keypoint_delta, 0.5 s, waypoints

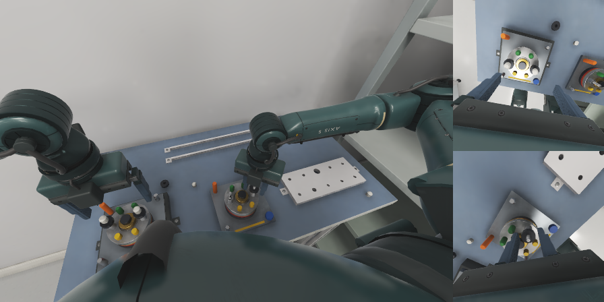R 79 443 261, 0 100 0, 92 0 -39, 37. L -222 341 164, 0 100 0, 95 -1 31, 107. Base. Camera 530, 0 74 67, 100 0 0

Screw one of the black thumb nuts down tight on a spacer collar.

R500500500507501442493501557 L500500500 B500500500
